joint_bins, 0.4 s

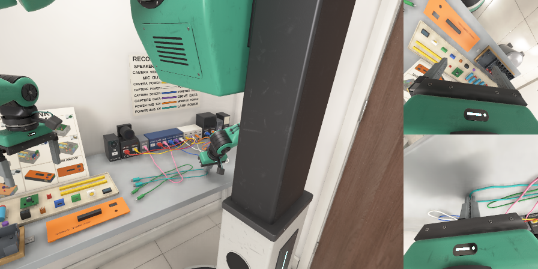R joints -9 42 -59 108 -19 -67 95, 293 -250 15, 46 -18 -87, 36 93 0, 2. L joints 19 68 -52 125 53 -78 76, 367 342 212, 0 0 -100, -41 91 0, 110. Torso joints 842. Base. Camera -291 397 548, 64 -66 -39, -70 -71 5

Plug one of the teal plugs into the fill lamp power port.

125 135 130 136 130 127 127 0 128 128 128 128 128 128 128 255 128 128 128 128
